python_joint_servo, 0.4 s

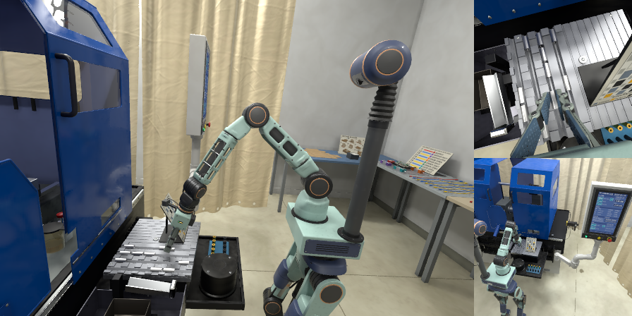R joints 3 44 15 107 -53 17 51, 597 62 898, 34 -3 -94, 6 -100 5, 17. Torso joints 428. Base. Camera 375 886 1514, -2 -96 -26, -100 0 9
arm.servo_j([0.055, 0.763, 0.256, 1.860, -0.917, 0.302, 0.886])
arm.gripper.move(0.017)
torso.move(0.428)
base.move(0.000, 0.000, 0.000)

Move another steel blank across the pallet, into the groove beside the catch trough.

arm.servo_j([0.027, 0.912, 0.374, 1.590, -0.835, 0.450, 0.824])
arm.gripper.move(0.000)
